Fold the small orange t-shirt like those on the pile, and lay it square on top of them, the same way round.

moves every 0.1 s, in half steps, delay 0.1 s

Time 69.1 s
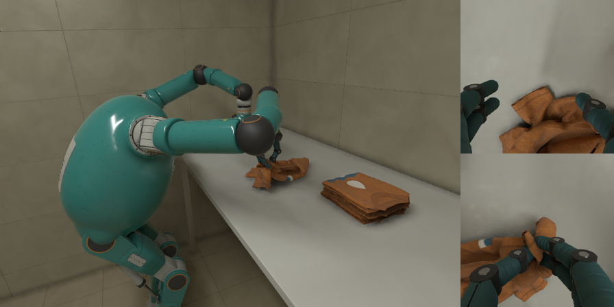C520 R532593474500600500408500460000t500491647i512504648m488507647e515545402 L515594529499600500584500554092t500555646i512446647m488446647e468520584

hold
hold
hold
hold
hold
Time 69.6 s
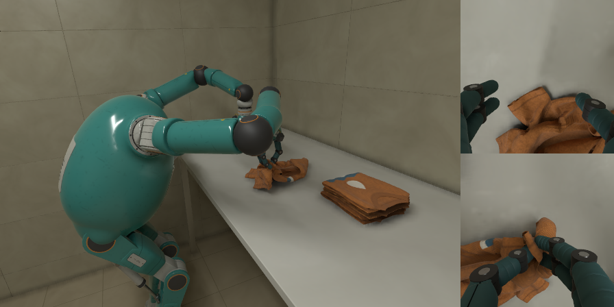C520 R533593472500600500408500460000t500491647i512504648m488507647e514544400 L515595528499600500584500555092t500555646i512446647m488446647e468521584

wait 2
Lt500498500
L502500493500496500500t500488500i500508500m500508500
L502500484500492500500t500486500i500511500m500511500
L505502479500490500500t500490500i500511500m500511500
L504502477499488498500i500511500m500511500
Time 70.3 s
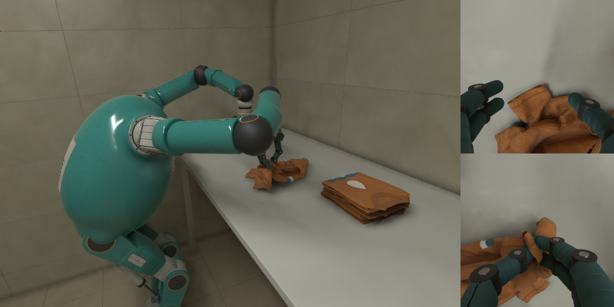C520 R533593472500600500408500460000t500491647i512504648m488507647e514544400 L516595526499600500581500558073t500544646i512454647m488454647e469521582

L504504477501486497500t500498500i500510500m500510500
L505504474502486499500t500497500i500505500m500505500
L507506474500484500500t500497500i500505500m500505500
L504510473500484500500t500496500
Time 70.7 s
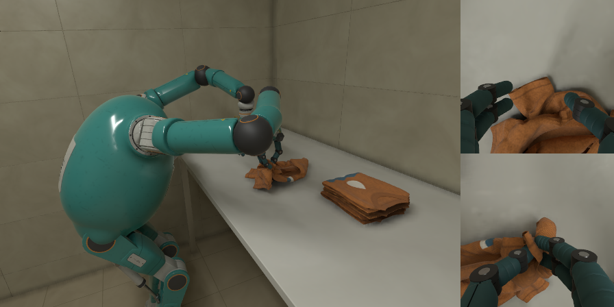C520 R533593472500600500408500460000t500491647i512504648m488507647e514544400 L517596520500600501575499566061t500541646i512463647m488463647e471521578

L505512474500482500500t500499500i500501500m500501500
L505512474499482498500t500494499i500504499m500504499
L506514476499482498500t500497500i500501500m500501500
L506516476500482500500t500496499i500503499m500503499
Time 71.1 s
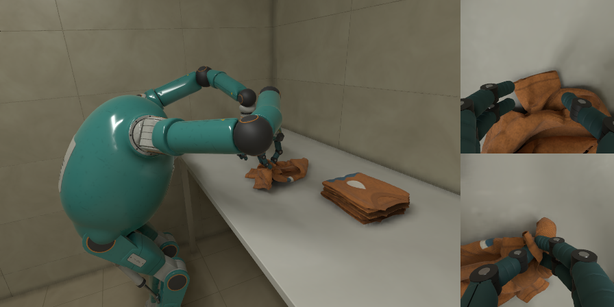C520 R533593472500600500408500460000t500491647i512504648m488507647e514544400 L518598515500600501565499576053t500536645i512466647m488466647e473522572

L505518479500482500500t500500501i500499500m500499500
L505518479499482498500t500501500
L503518481499484498500t500501500
L504520483500484500500
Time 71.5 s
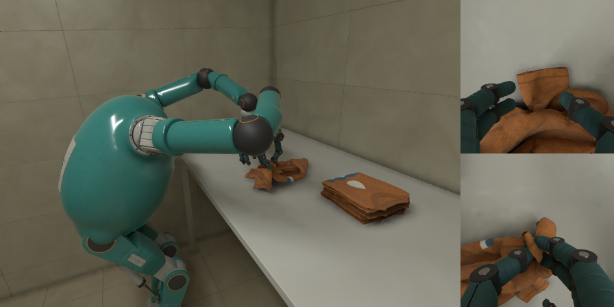C520 R533593472500600500408500460000t500491647i512504648m488507647e514544400 L519602510501600500554499584052t500536646i512466646m488466646e475523568

L503522486500484500500
L504526488500486500500
L502530489499488498500
L503534490499490498500
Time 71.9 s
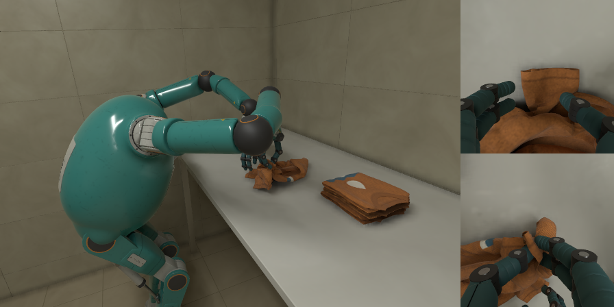C520 R533593472500600500408500460000t500491647i512504648m488507647e514544400 L519608507500600501544499590053t500536645i512466647m488466647e476526564

L502534493500492500500
L500530496500492500500
L501518497
hold
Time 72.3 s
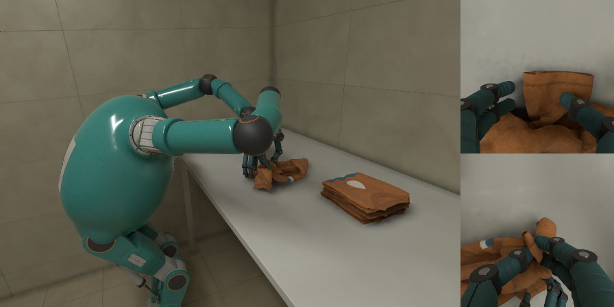C520 R533593472500600500408500460000t500491647i512504648m488507647e514544400 L520614505501600501538499592053t500536645i512466647m488466647e478530562

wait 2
L500500500
L500504500
L500508500
L500510500
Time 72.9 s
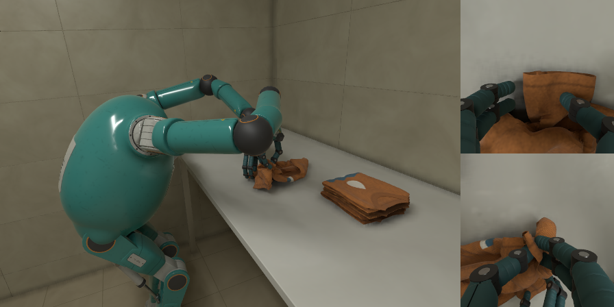C520 R533593472500600500408500460000t500491647i512504648m488507647e514544400 L520615505501600501539499592053t500536645i512466647m488466647e478530562

L500508500
L500508500
L500508500
L500508500
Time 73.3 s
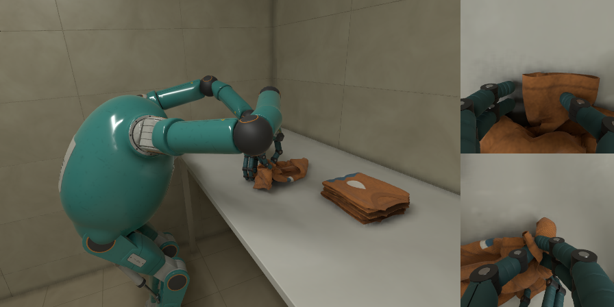C520 R533593472500600500408500460000t500491647i512504648m488507647e514544400 L520617505501600500539499592053t500536645i512466647m488466647e478531562

L500500500
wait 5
Lt500499500i500501500m500501500
L498500501t500495500i500505500m500505500
hold
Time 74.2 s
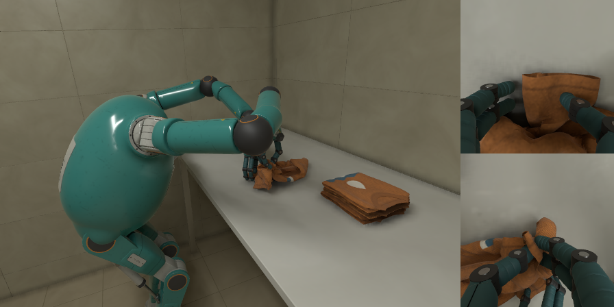C520 R533593472500600500408500460000t500491647i512504648m488507647e514544400 L520617505501600501539499592052t500535645i512466646m488466647e478532561

Lt500495500i500505500m500505500
Lt500495500i500505500m500505500
Lt500495500i500505500m500505500
L500502500t500495500i500505500m500505500
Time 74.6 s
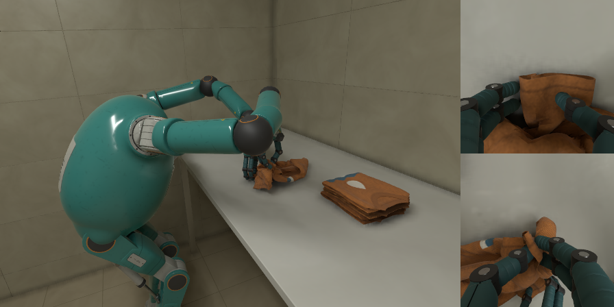C520 R533593472500600500408500460000t500491647i512504648m488507647e514544400 L520617505501600501539499592040t500529645i512472647m488472647e478531562

L500504500t500495500i500505500m500505500
L500506500t500495500i500505500m500505500
Lt500495500i500505500m500505500
Lt500496500i500505500m500505500
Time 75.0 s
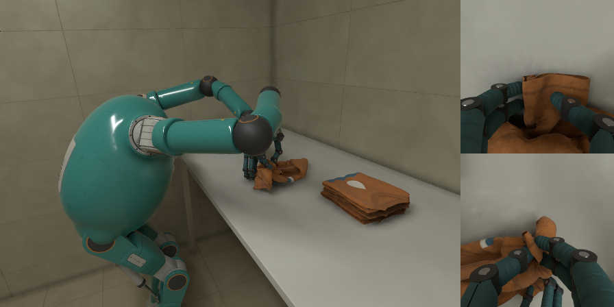C520 R533593472500600500408500460000t500491647i512504648m488507647e514544400 L520617505501600501538499592029t500524645i512478646m488478647e478532562

Lt500496500i500505500m500505500
Lt500496500i500505500m500505500
Lt500496500i500505500m500505500
Lt500496500i500505500m500505500
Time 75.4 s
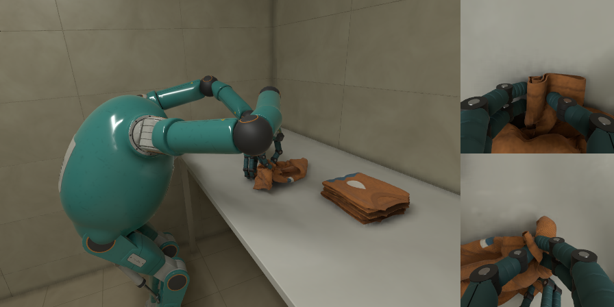C520 R533593472500600500408500460000t500491647i512504648m488507647e514544400 L520617505501600501538499592019t500519645i512483646m488483647e478532562

Lt500496500i500505500m500505500
Lt500496501i500505500m500505500
Li500505500m500505500
Lt500496501i500505500m500505500
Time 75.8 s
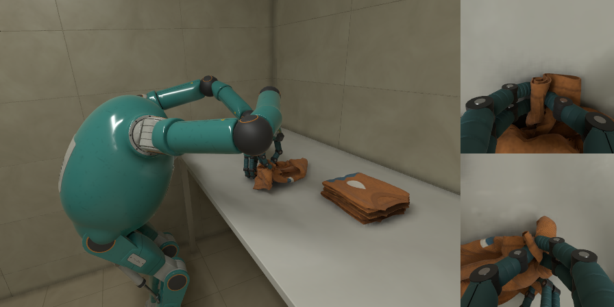C520 R533593472500600500408500460000t500491647i512504648m488507647e514544400 L520617505501600501538499592009t500515645i512489647m488489647e478532562

Lt500495500i500505500m500505500
Lt500495500i500505500m500506500
Lt500495500i500505500m500506500
L497504499t500501500i500506500m500507499
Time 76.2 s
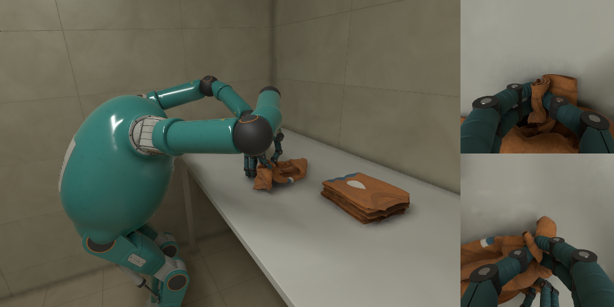C520 R533593472500600500408500460000t500491647i512504648m488507647e514544400 L520617505501600501538499592001t500511646i512493647m488493648e478531562

Li500507500m500507499
L500506500t500488495i500509495m500510495
Lt500478489i500515491m500516491
Lt500471485i500519488m500520488
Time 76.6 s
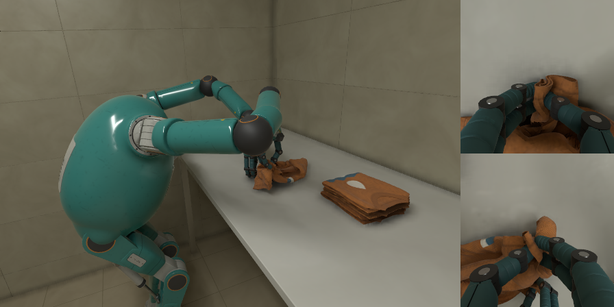C520 R533593472500600500408500460000t500491647i512504648m488507647e514544400 L520617505501600501538499592000t500512646i512496647m488496647e478531561

hold
hold
hold
hold
L497506499
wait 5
L500504500
hold
hold
L498506501
hold
hold
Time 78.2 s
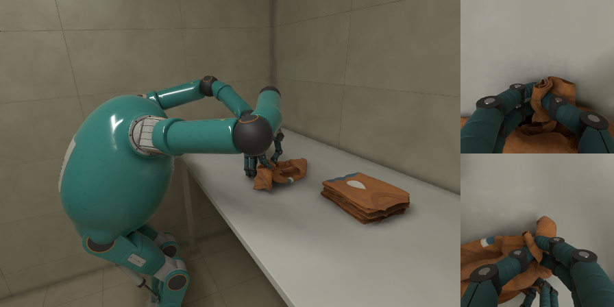C520 R533593472500600500408500460000t500491647i512504648m488507647e514544400 L520617505501600501538499592000t500510645i512496647m488496647e478532562

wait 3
R499498503 L497498503499502503500
R500494504 L496490506499506503500
R498492505 L497484508498508501500
R496492506 L495480509500510500500
R496490506 L493478509500510500500
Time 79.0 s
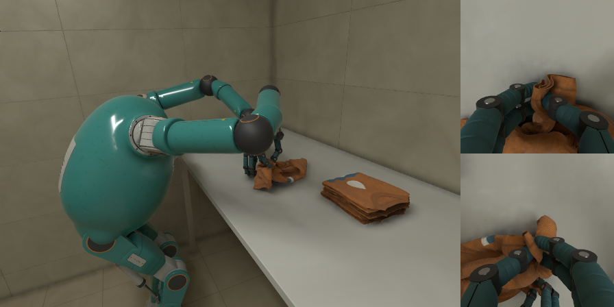C520 R533592472500600500408500460000t500491647i512504648m488507647e514544401 L519615507500600500542500591000t500510645i512496647m488496647e478531563

R497490508 L493476509500510500500
R497490510 L494474513501512502500
R497490510 L492474514499512503500
R497488508 L493474516498512501500
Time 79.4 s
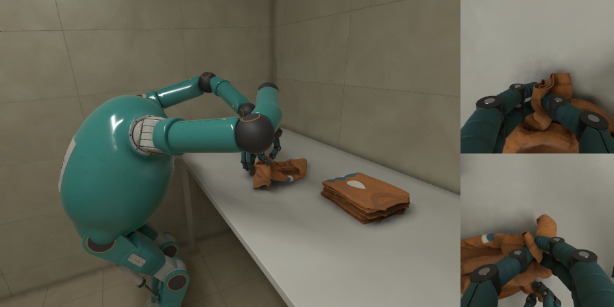C520 R532589474500600500408500460000t500491647i512504648m488507647e515544402 L518610509500600500549500587000t500510645i512496647m488496647e476527566

R495488509 L491472516500514500500
R495486509 L489472517501514502500
R495486510 L490472519501514502500
R495488510 L491470521500514500500
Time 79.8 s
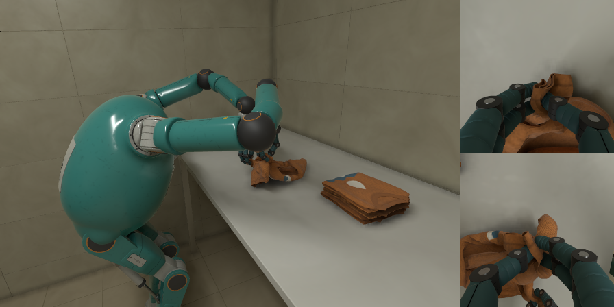C520 R531587476500600500408500460000t500491647i512504648m488507647e516543404 L516604512499600500558501582000t500510645i512496647m488496647e474524571

R495488510 L489470521500514500500
R495486510 L487470522500514500500
R495484510 L488470524500514500500
R495484510 L487470527501514502500
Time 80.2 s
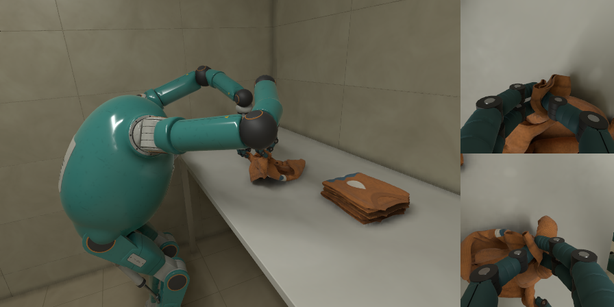C520 R530584478500600500408500460000t500491647i512504648m488507647e518543407 L514598517500600500566500575000t500510645i512496647m488496647e471521576

R495486510 L487468527499514503500
R495486510 L487468527498514501500
R495486510 L487470527500514500500
R494486513e505488513 L487472527500514500500t500475486
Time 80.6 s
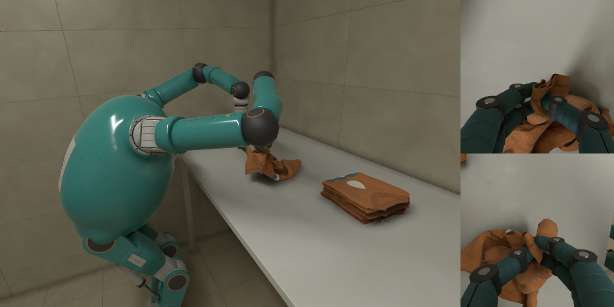C520 R529580481500600500408500460000t500491647i512504648m488507647e519542409 L511591523499600499574501567000t500510645i512496647m488496647e467518583

R495486510e504484511 L488472529500514500500
R495486510e501484508 L486472529501514502500e489494515
R495488510e501484508 L486474529501514502500e479490523
R495488509 L486474531500512500500
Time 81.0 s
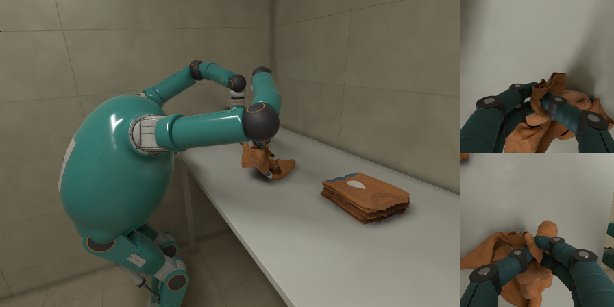C520 R528577483500600500408500460000t500491647i512504648m488507647e519539412 L508584529499600500581501559000t500510645i512496647m488496647e463515588

R495486510 L488472529499512498500
R497488510 L488476529500512500500
R497488508 L488478529501512502500
R497490508 L489480526501510502500
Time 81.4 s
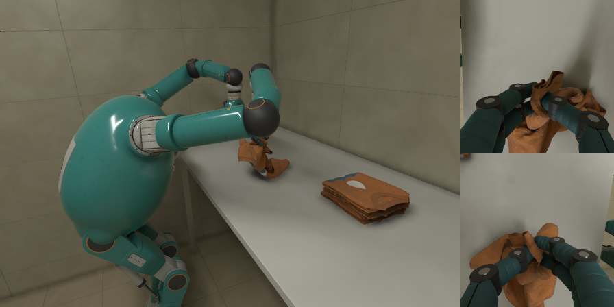C520 R527575485500600500408500460000t500491647i512504648m488507647e520537414 L505579536499600500586501551000t500510645i512496647m488496647e458513594

R497490508e500488504 L489480526500510500500
R497490508e498482507 L490482523500510500500
R496490506e497482503 L490482523500508500500
R498494505 L491484521500508500500
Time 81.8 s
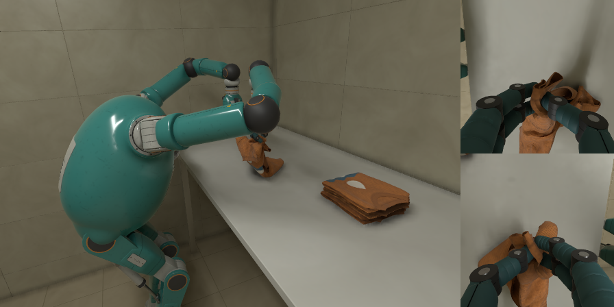C520 R526572487500600500408500460000t500491647i512504648m488507647e520535415 L503574541499600500590501544000t500510645i512496647m488496647e454512598

R500494504 L492488518500506500500
R499496503 L495494510500504500500
hold
hold
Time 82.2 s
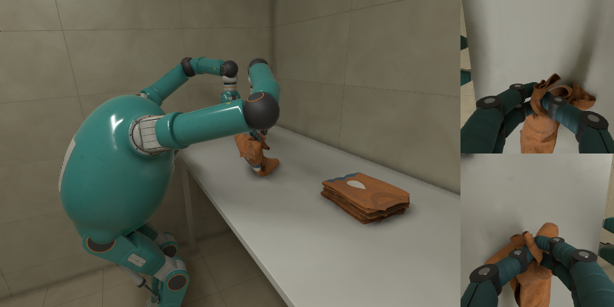C520 R526571488500600500408500460000t500491647i512504648m488507647e520534416 L501572545499600499592501540000t500510645i512496647m488496647e451511601

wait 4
Rt500526486i500480490m500481491
R502500495t500521489i500484492m500485493
R505500490t500516493i500487495m500489495
R506500487t500514494i500489496m500491496
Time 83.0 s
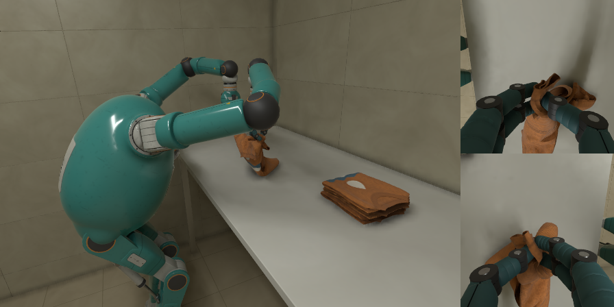C520 R526571487500600500408500460000t500491647i512504648m488507648e520534416 L501572545499600500592501540000t500510645i512496647m488496647e451511601

R505500490t500513495i500490496m500492496
R505500490t500511495i500491496m500493497
R505500490i500492496
R505500490t500510496i500493497m500494498
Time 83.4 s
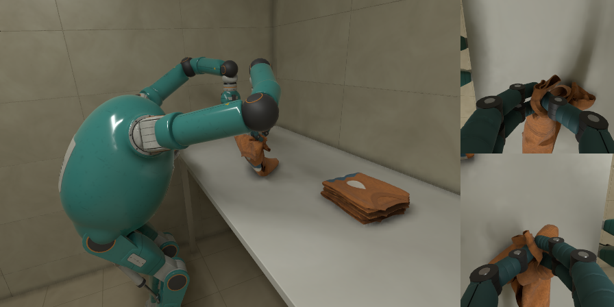C520 R527571485500600500408500460000t500490647i512504648m488507648e519534414 L501572545499600500592501540000t500510645i512496647m488496647e451511601

R505500490
R505500490t500509497
R505500490
R505500490m500495497
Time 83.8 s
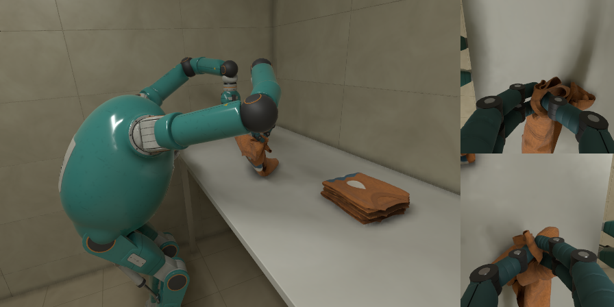C520 R528571483500600500408500460000t500490647i512505648m488507648e518534412 L501572545499600500592501540000t500510645i512496647m488496647e451511601

R505500490i500493497
R505500490
R505500490m500494498
R505498490
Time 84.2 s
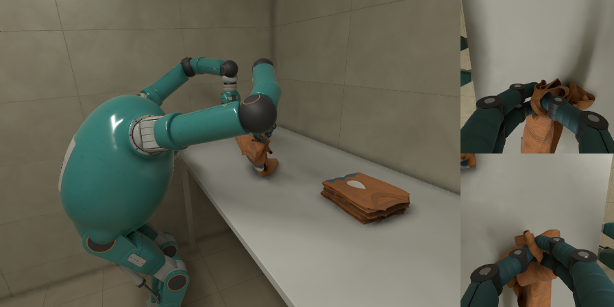C520 R529571480500600500408500460000t500491647i512505648m488508647e517534410 L501572545499600500592501540000t500510645i512496647m488496647e451511601

R505498490
R505500490t500508497
R504500488
R504500488
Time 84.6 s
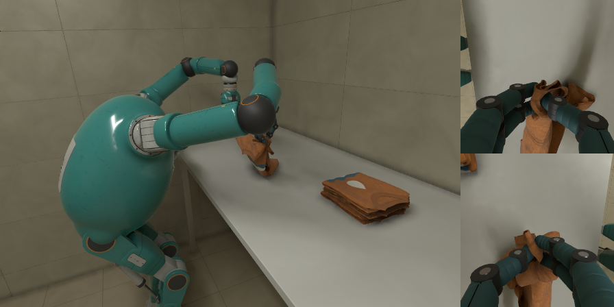C520 R530571478500600500408500460000t500491647i512505648m488508648e516534408 L501572545499600500592501540000t500510645i512496647m488496647e451511601

R505500490
R505500490
R505500490
R505500490
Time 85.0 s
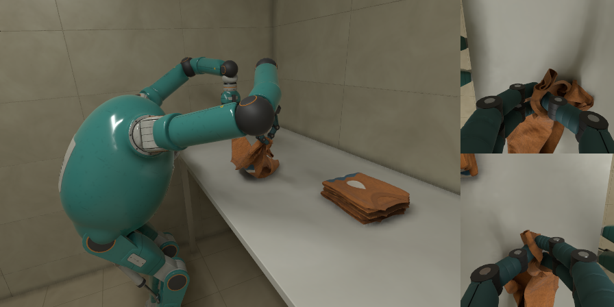C520 R531571476500600500408500460000t500491647i512505648m488508648e515534406 L501572545499600500592501540000t500510645i512496647m488496647e451511601

R505500490
R505500490
R505500490
R505500490
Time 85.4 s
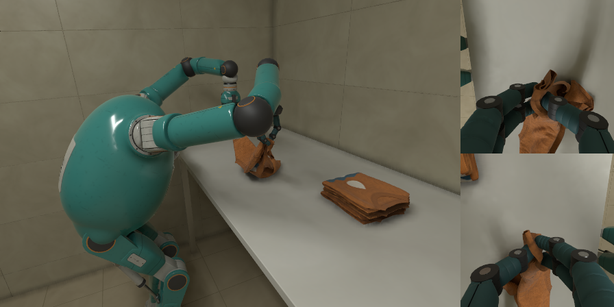C520 R532571473500600500408500460000t500491647i512505648m488508648e514534404 L501572545499600500592501540000t500510645i512496647m488496647e451511601

R503500492
hold
hold
hold
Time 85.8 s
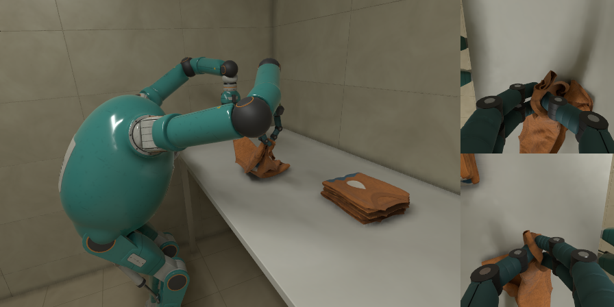C520 R533571472500600500408500460000t500491647i512505648m488508648e514534403 L501572545499600500592501540000t500510645i512496647m488496647e451511601

R500500500
hold
hold
hold
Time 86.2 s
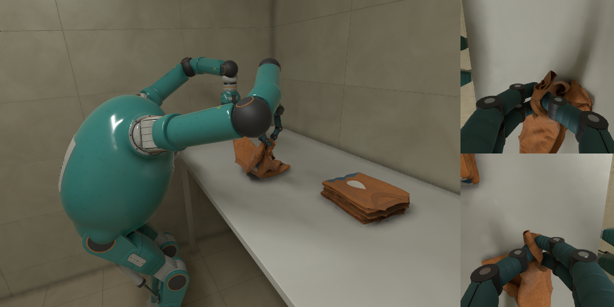C520 R533571472500600500408500460000t500491647i512505648m488508648e514534403 L501572545499600500592501540000t500510645i512496647m488496647e451511601

hold
hold
hold
hold
